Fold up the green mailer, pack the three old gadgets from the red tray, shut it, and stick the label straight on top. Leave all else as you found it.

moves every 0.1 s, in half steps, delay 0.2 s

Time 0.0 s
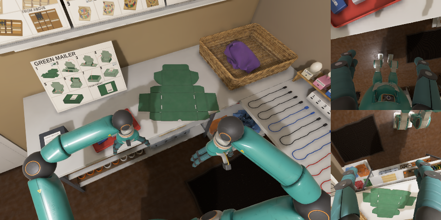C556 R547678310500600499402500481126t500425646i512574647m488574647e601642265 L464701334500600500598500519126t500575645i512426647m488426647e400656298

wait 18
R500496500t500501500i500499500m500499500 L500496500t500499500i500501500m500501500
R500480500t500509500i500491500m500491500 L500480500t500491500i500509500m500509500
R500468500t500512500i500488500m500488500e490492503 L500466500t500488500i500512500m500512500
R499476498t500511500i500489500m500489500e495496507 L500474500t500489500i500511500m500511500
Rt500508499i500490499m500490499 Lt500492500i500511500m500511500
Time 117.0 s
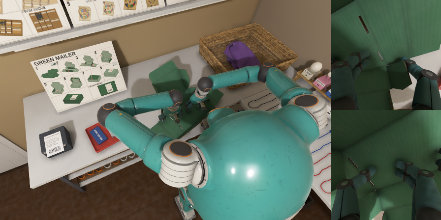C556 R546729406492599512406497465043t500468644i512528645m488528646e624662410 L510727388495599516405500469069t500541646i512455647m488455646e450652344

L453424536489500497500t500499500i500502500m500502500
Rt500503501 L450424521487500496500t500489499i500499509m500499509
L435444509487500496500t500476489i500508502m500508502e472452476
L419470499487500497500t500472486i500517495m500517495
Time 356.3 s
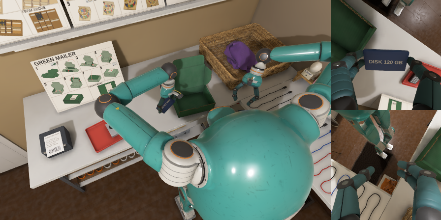C556 R604698394477587456416506555051t500465646i512534646m488533646e679617389 L510704397499600499434498425094t500556646i512445647m488445647e454642350

L584500531502536499500e567498551
L584500531502536499500e570494547
L585500533502536499500
L584500531502536499500
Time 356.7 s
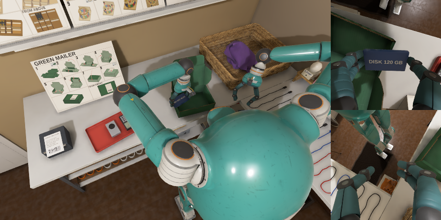C556 R604698394477587456416506555051t500465646i512534646m488533646e679617389 L527704403499600499417499444094t500556646i512445647m488445647e465642359

L584500531502536499500
L562500524502528499500
L531500511502514499500
hold
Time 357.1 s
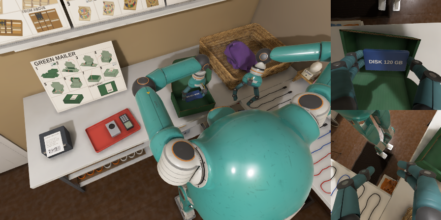C556 R604698394477587456416506555051t500465646i512534646m488533646e679617389 L545704410500600500405500468094t500556646i512445647m488445647e482642367

hold
hold
L491516530
L482534557
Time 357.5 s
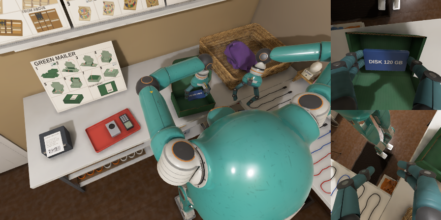C556 R604697394477587456416506555051t500465646i512534646m488533646e679617389 L547704411500600500404500472094t500556646i512445647m488445647e486642369

L480546562499498498500
L485552553
L491564530
L497572508
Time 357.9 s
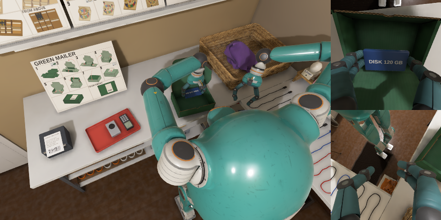C556 R604698394477587456416506555051t500465646i512534646m488533646e679617389 L543712422501600500404501471094t500556646i512445647m488445647e490645369

L500558500
L500534500
L500524500e506504499
L502522499e506504499
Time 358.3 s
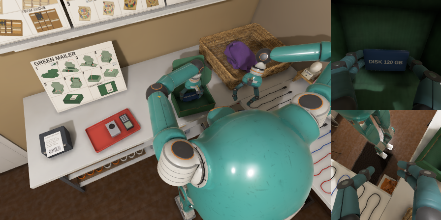C556 R604698394477587456416506555051t500465646i512534646m488533646e679617389 L542725425501600500404501471094t500556646i512445647m488445647e494653369

L500512500
hold
hold
L500500500t500487501i500511501m500511501
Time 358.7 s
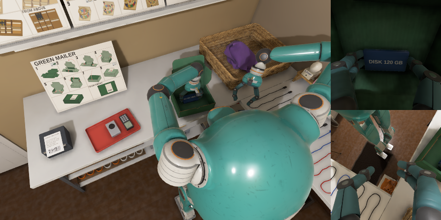C556 R604698394477587456416506555051t500465646i512534646m488533646e679617389 L542729425501600500404501471094t500556646i512445647m488445647e495654368

Lt500496500i500504500m500504500
Lt500501500i500499500m500499500
Lt500502500i500498500m500498500
Lt500503500i500497500m500497500
Lt500503500i500496500m500496500
Lt500505500i500494500m500494500
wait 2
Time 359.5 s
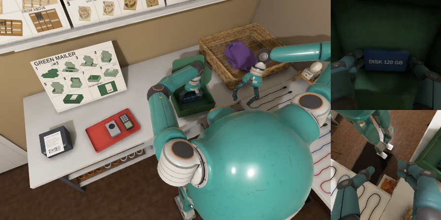C556 R604698394477587456416506555051t500465646i512534646m488533646e679617389 L542729425501600500404501471102t500560646i512441647m488441647e495654368

Li500499500
hold
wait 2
L500456500i500499500m500499500
L500412496
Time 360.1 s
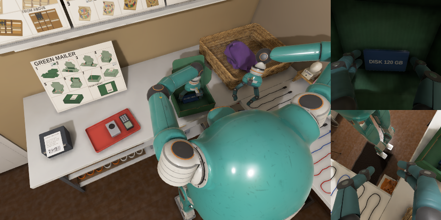C556 R604698394477587456416506555051t500465646i512534646m488533646e679617389 L542729425501600500404501471110t500565646i512437647m488437647e495654368

L505400479
L509416457
L507440440498496501500
L496460432498490501500e452476489
